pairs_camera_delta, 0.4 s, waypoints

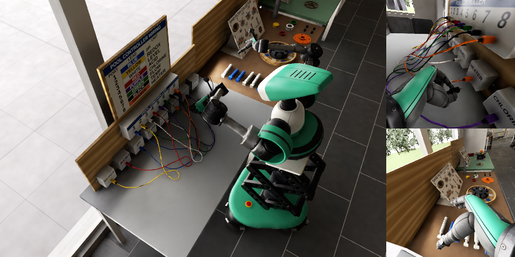R 311 -501 1759, -60 14 79, 52 -68 52, 96, tips 15 -12 123, 21 106 124, 4 106 125, -13 107 122, -28 104 102. L -12 -123 1709, -58 19 79, 50 -68 53, 3, tips 16 -33 124, 16 -58 125, 7 -44 65, -10 -42 57, -22 -42 52. Base. Camera 1353, 0 -61 -79

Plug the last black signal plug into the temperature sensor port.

R: position x=+0 y=+0 z=+0 thumb thumb_x=+0 thumb_y=+0 thumb_z=+0 index index_x=+0 index_y=+0 index_z=+0 middle middle_x=+0 middle_y=+0 middle_z=+0 ring ring_x=+0 ring_y=+0 ring_z=+0 little little_x=+0 little_y=+0 little_z=+0 | L: position x=+15 y=-29 z=-19 rotation rx=-0.5 ry=-0.7 rz=-0.1 grip=-3 thumb thumb_x=+1 thumb_y=-5 thumb_z=-1 index index_x=+1 index_y=+5 index_z=-2 middle middle_x=+0 middle_y=+0 middle_z=+1 ring ring_x=+0 ring_y=+0 ring_z=+1 little little_x=+0 little_y=+0 little_z=+0 | base forward=+0 left=+0 turn_left=+0.0
